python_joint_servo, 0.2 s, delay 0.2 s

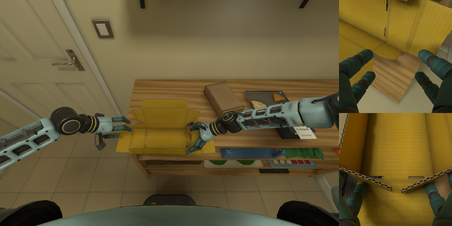R joints 90 42 -140 99 -9 21 158, 404 -95 890, -1 71 -71, 100 1 0, 112, tips 19 -72 127, 19 76 126, -19 55 133, -19 -55 134. L joints 5 74 -28 127 70 -50 -37, 411 214 975, 33 -43 -84, -13 86 -49, 61, tips 19 39 131, 19 -38 131, -19 -39 131, -19 39 131. Torso joints 811. Base. Head 0 54. Camera 123 0 1501, 58 0 -81, 0 -100 0
right.servo_j([1.578, 0.739, -2.447, 1.723, -0.166, 0.358, 2.756])
right.gripper.move(0.112)
right.move_thumb(0.019, -0.072, 0.127)
right.move_index(0.019, 0.076, 0.126)
right.move_middle(-0.019, 0.055, 0.133)
right.move_ring(-0.019, -0.055, 0.134)
left.servo_j([0.088, 1.294, -0.491, 2.211, 1.225, -0.866, -0.641])
left.gripper.move(0.061)
left.move_thumb(0.019, 0.039, 0.131)
left.move_index(0.019, -0.038, 0.131)
left.move_middle(-0.019, -0.039, 0.131)
left.move_ring(-0.019, 0.039, 0.131)
torso.move(0.811)
base.move(0.000, 0.000, 0.000)
head.move(0.001, 0.949)

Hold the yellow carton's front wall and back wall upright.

right.servo_j([1.561, 0.719, -2.444, 1.700, -0.168, 0.364, 2.752])
right.move_thumb(0.018, -0.062, 0.131)
right.move_index(0.019, 0.056, 0.133)
right.move_middle(-0.019, 0.054, 0.134)
right.move_ring(-0.019, -0.053, 0.134)
left.servo_j([0.105, 1.252, -0.477, 2.088, 1.453, -0.951, -0.558])
left.gripper.move(0.081)
left.move_thumb(0.019, 0.049, 0.131)
left.move_index(0.019, -0.049, 0.131)
left.move_middle(-0.019, -0.049, 0.131)
left.move_ring(-0.019, 0.049, 0.131)
